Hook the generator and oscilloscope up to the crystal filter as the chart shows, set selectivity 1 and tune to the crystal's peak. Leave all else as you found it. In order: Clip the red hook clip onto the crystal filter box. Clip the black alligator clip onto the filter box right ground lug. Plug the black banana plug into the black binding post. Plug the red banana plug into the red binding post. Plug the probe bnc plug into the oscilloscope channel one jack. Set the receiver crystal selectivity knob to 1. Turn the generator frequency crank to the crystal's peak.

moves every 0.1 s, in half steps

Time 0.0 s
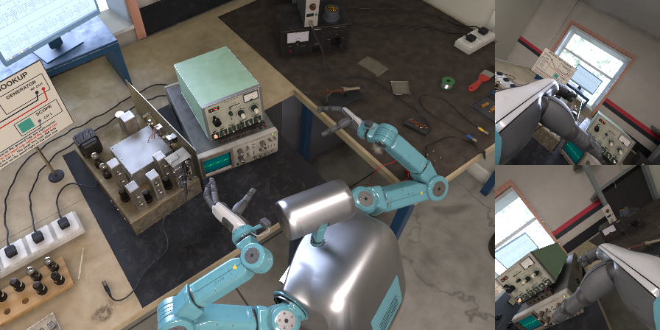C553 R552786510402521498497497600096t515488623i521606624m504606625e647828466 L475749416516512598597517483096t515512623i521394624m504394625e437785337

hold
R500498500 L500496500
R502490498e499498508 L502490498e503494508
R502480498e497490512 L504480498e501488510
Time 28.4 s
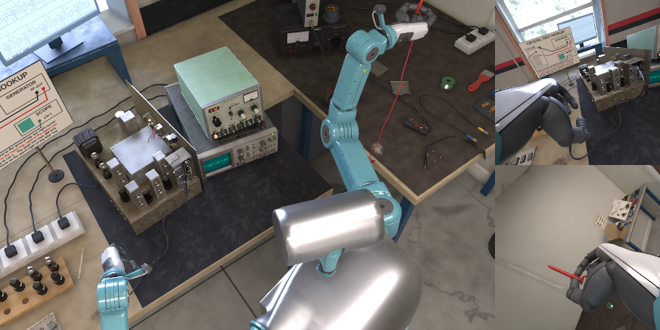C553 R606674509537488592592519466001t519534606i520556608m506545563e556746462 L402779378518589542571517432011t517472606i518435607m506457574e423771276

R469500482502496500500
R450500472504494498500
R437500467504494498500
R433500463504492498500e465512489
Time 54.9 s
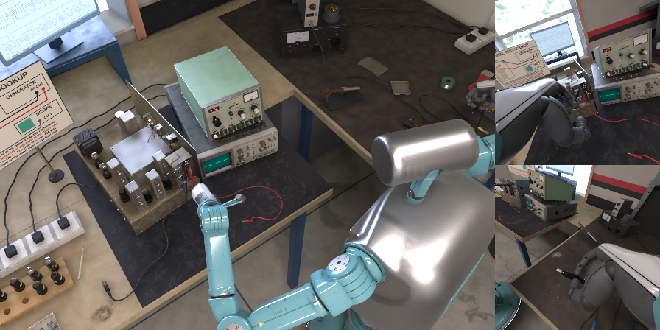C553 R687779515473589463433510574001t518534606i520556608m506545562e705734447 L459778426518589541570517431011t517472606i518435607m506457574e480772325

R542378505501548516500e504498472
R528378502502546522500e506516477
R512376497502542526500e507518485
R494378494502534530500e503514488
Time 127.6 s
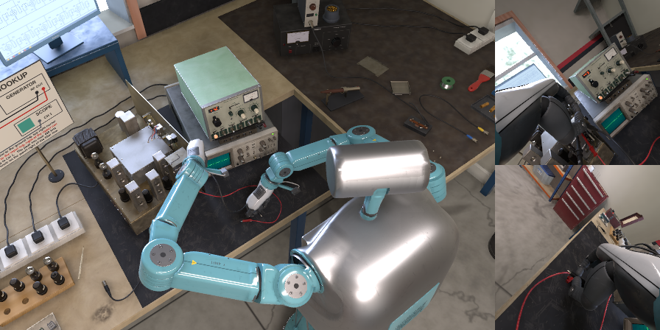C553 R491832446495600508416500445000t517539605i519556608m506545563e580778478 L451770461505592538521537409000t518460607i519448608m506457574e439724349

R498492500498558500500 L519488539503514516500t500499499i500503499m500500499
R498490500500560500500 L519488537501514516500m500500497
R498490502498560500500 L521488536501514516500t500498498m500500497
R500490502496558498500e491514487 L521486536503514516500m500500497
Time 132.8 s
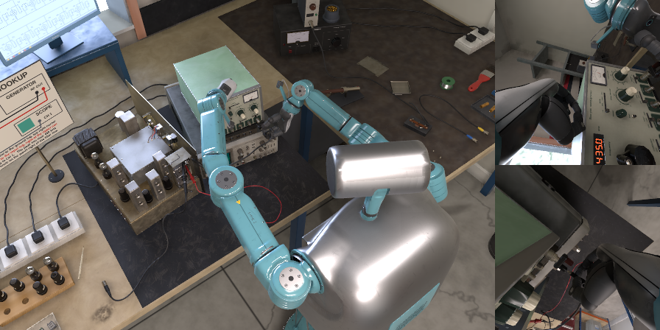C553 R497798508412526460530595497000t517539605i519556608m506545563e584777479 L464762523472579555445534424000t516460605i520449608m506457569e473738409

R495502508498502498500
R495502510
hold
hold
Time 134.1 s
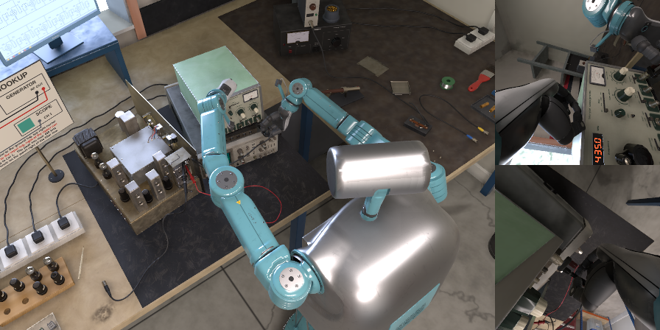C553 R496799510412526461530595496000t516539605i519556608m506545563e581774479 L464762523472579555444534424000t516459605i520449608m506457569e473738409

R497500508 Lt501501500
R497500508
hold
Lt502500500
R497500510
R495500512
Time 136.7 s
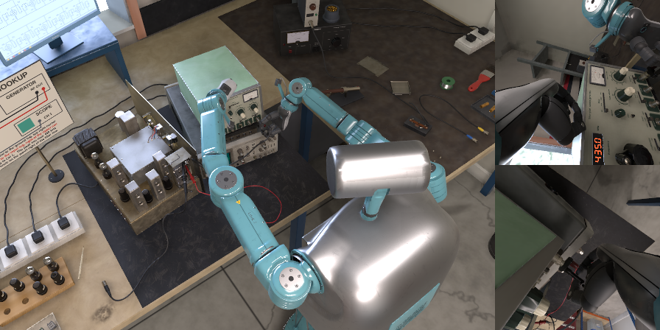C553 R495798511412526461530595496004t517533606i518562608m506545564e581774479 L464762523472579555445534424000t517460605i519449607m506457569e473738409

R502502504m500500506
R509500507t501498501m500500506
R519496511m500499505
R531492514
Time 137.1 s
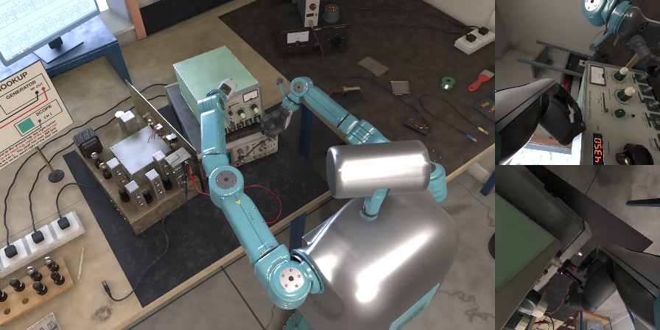C553 R497798512412526461530595496013t517527606i518567607m506544573e582774480 L464762523472579555445534424000t517460605i519449607m506457569e473738409

R543488509t500499500
R555486486
R558488467e570540500
R549492464
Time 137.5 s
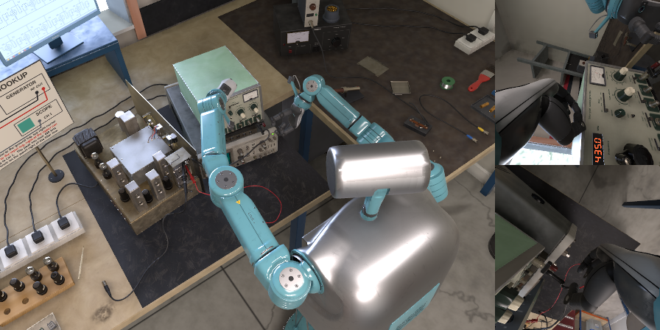C553 R508795509411526462530595496014t517526606i518567607m506543574e593780481 L464762523472579555445534424000t517460605i519449607m506457569e473738409

R532496473
R513500487
hold
R500500502
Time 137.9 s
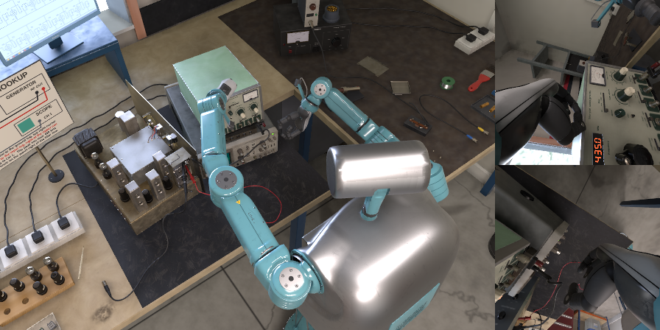C553 R513794505412526461530595496014t517526606i518567607m506543574e598783480 L464762523472579555445534424000t517460605i519449607m506457569e473738409

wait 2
R498502502
Lt501499500
R498502504
Lt501498500i500503499
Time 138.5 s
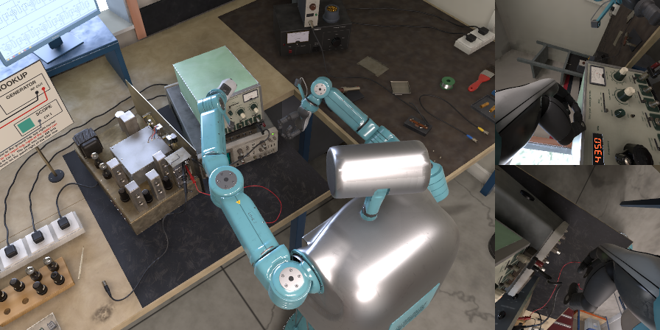C553 R513794506412526461530595496014t517526606i518567607m506543574e598783480 L464762523472579555445534424000t517460605i519449607m506457569e473738409

hold
hold
R505506482506494498500t500501500i500499500 Lt501499500i500502499
R511510459515488493500
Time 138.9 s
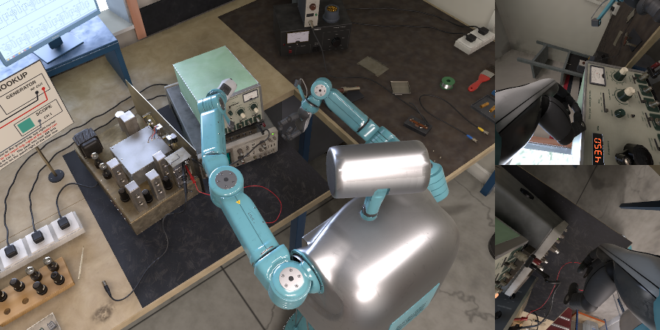C553 R513795503413529459531595500013t517527606i518567607m506543574e599783480 L464762523472579555445534424000t517460606i519449608m506457568e473738409

R517516434523480490500t500503499i500497499m500500498
R520520418529474488500t500501500i499500500m500500501
R511524411535470485500t500502500i500498500m500501500
R495528412539466483500t500501501i500499501m500500501e506492506
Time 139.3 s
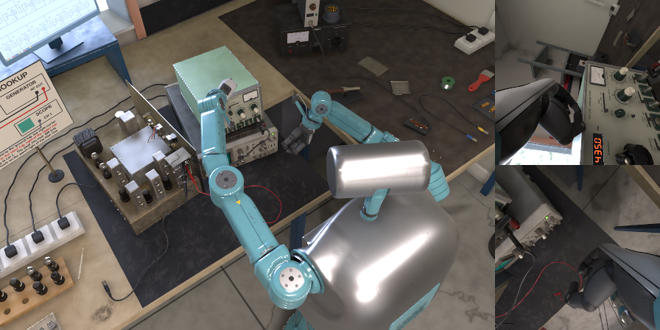C553 R517800485425547453538588529011t517529606i517565607m506544574e604788478 L464762523472579555445534424000t517460606i519449608m506457568e473738409

R480532419539464483500t500501500i500499500e485482509
R470534426539466483500t500503499i500497499m500500498
R460534429539466483500t500501500i500499500m500500501
R454536431539466483500m500500501e436478501
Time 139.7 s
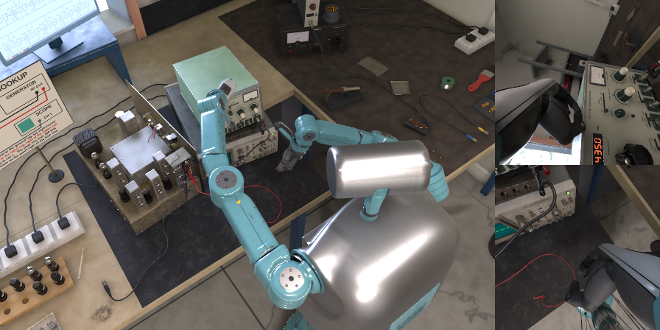C553 R511808469445570454536570562008t517530606i518564607m506543574e596785479 L464762523472579555445534424000t517460606i519449608m506457568e473738409

R453538436539466483500t500499501e432472497
R453540442539466483500e425482486
R447542444539466485500e418486474
R442546448539466485500e414472475
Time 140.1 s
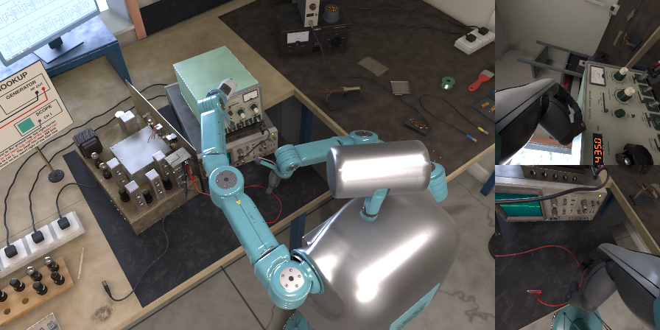C553 R501818456465587465524544587009t517530607i518564608m506543574e580781476 L464762523472579555445534424000t517460606i519449608m506457568e473738409

R438550455539466485500e411468467
R437554461541466483500
R433556463541466485500 Li500501499
R433556465539468485500
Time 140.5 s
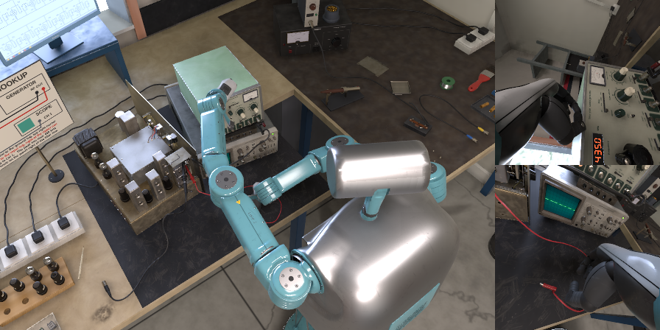C553 R488830448483598487504514599009t517530607i518564608m506543574e561776466 L464762523472579555445534424000t517460606i519449608m506457568e473738409

R444546472531474488500
R460534481521480492500e464516445
R479520490510490497500
Li501502499
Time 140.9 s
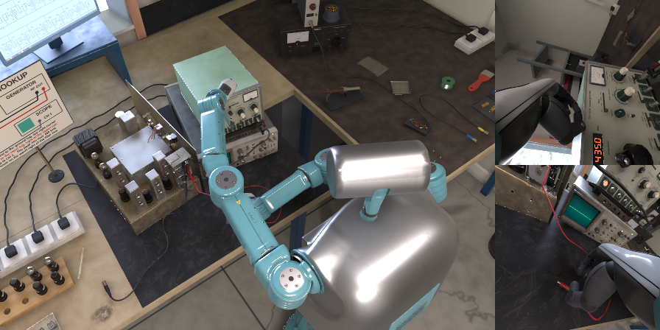C553 R481836445490599499492500600009t517530607i518564608m506543574e552778454 L464762523472579555445534424000t517460606i519449608m506457568e473738409

R500502502500500500500
hold
R498504502500498500500
R492522501500494500500e503518492
R488544501500490500500e509534483
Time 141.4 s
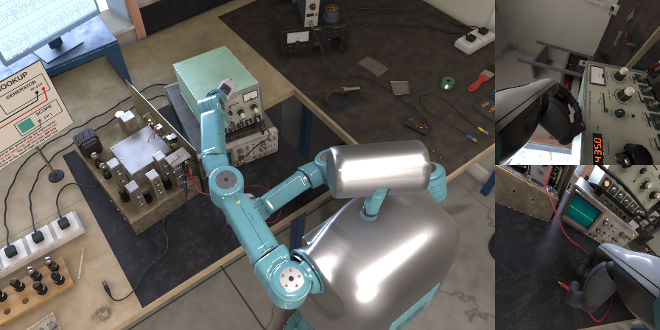C553 R480837445490599499490500600009t517530607i518564608m506543574e552779453 L464762523472579555445534424000t517460606i520449608m506457569e473738409

R492552501500490500500e513540481
R500548502e515536485
R504536502e513526489
R504522504
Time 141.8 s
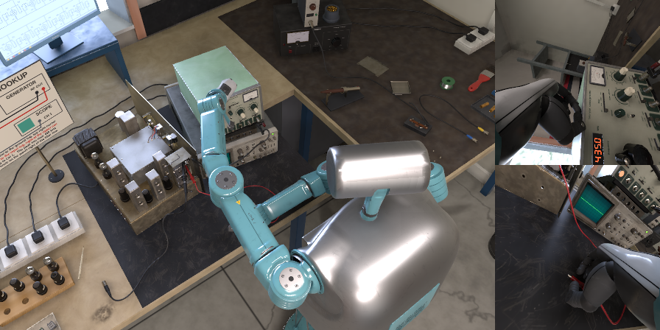C553 R480847445490600499486500599009t517530607i518564608m506543574e554786450 L464762523472579555445534424000t517460606i520449608m506457569e473738409

R502510502
R502506502
hold
Ri500501500
Rt500503500i500497500
Rt500505500i500495500
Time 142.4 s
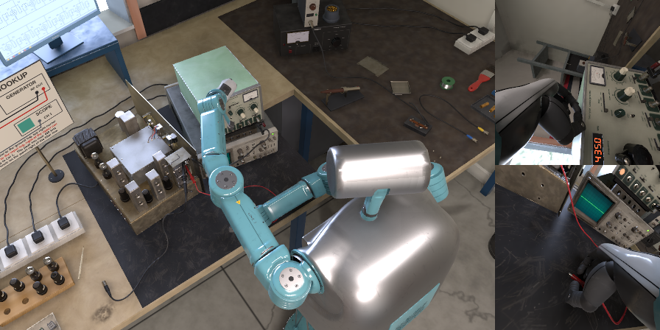C553 R480848445490599499486500599008t518530606i518564608m506543574e555787450 L464762523472579555445534424000t517460605i520449608m506457569e473738409

hold
Ri501495500
Ri501495500
Rt500502500i501495500
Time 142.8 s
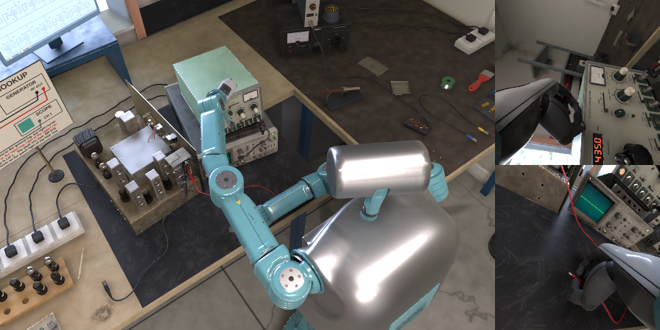C553 R480848445490599499486500599001t518534606i519558608m506543574e555787450 L464762523472579555445534424000t517460605i520449608m506457569e473738409

Rt500502500i500495500
Rt500499500i500495500
R500504502498498500500t500500499i500499499
Rt500503498i500498498m500500498
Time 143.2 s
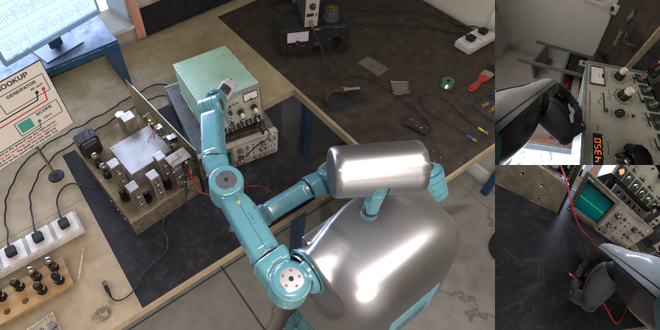C553 R480848446489599499485500599000t518534606i519555608m506543574e555787450 L464762523472579555445534424000t517460606i520449608m506457569e473738409

Rt501505498i501497498m500500497
R500504500m500500497
Ri501496499m500500497
Rt500504499m500500497
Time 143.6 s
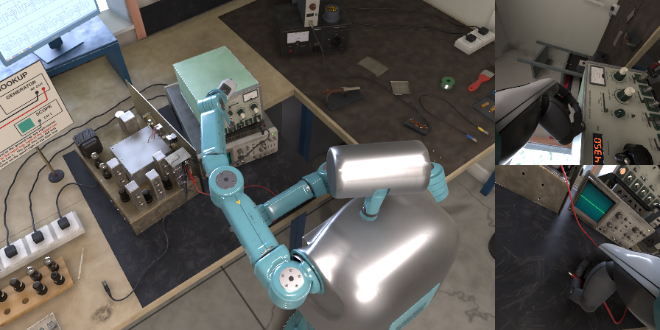C553 R480848446489599498485500599000t518535605i519555607m506544571e555787450 L464762523472579555445534424000t517460606i520449608m506457569e473738409

Rm500500497
Rt500506497i500494497m500500497
R500498500t501512494i502489494m500500497
R500490500t502518490i503484490m500500497
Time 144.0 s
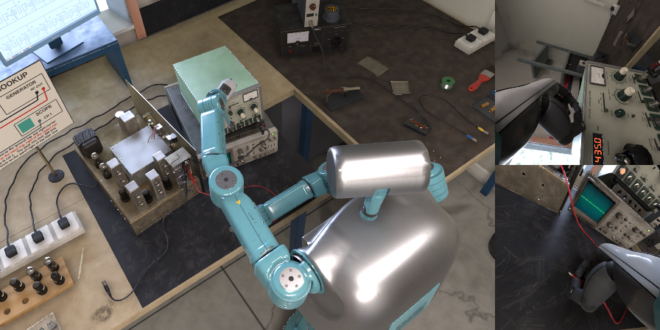C553 R480848445489599498485500599000t518536605i519554607m507544567e555787450 L464762523472579555445534424000t517460606i520449608m506457569e473738409

R500470502i503484489
R500452504500502500500t502518490i504483488m500501498
R511438515492508503500m500501498
R524434526483516507500e522474552
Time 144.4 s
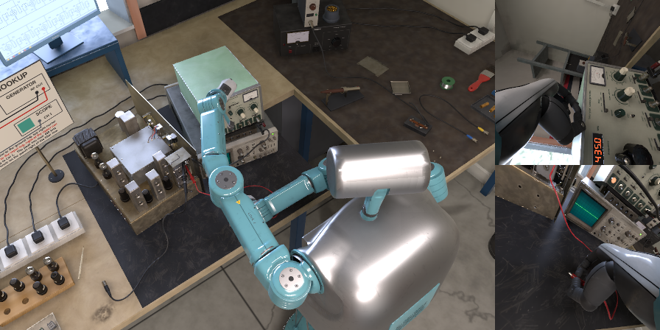C553 R481838446488599496487502599000t518537606i519554608m507544564e556785454 L464762523472579555445534424000t517460605i520449608m506457569e473738409

R539442541475524512500e542472569
R550450548467530515500e560488570
R556454554463532517500e573502562
R556456554463534517500e578506554
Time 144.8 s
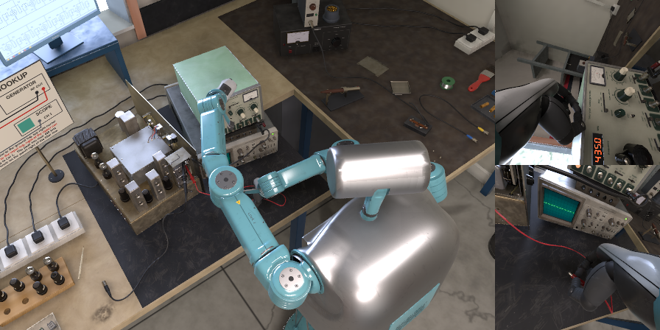C553 R491826455475594479506523597000t518537606i519554608m507545563e568782468 L464762523472579555445534424000t517460606i520449608m506457569e473738409

R556456554465534515500e578494552
R556456554465532515500e580488548
R554456554463532517500e583494540
R554460552463532517500
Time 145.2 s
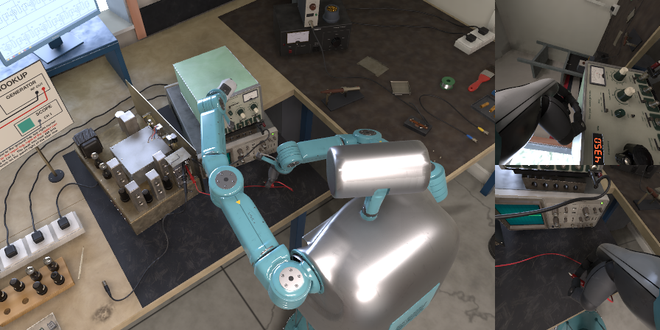C553 R502816465456582464524549584000t518537606i519554608m507545563e586781478 L464762523472579555445534424000t517460606i520449608m506457569e473738409

R551462556463532517500
R547462560463532517500
R541466567463532515500
R534472574465532515500
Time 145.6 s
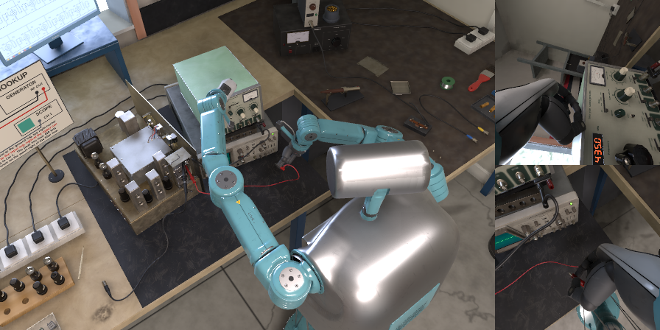C553 R511808476439567457532570564000t518537606i519554608m507545563e602782481 L464762523472579555445534424000t517460606i520449608m506457569e473738409

R525476582465534517500
R519480587463534517500
R513482593465532517500
R507484594467532517500i504482487
